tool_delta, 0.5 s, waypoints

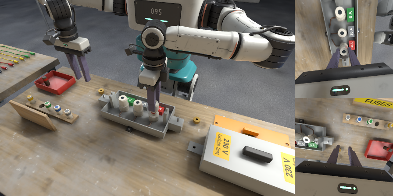R -276 394 556, 0 100 0, -91 0 41, 36. L 15 428 425, 1 100 0, 37 0 93, 34. Base. Camera 521, -1 68 73, 100 2 0

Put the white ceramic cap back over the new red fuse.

R500500500500500501500 L500500517500500500490 B500500500
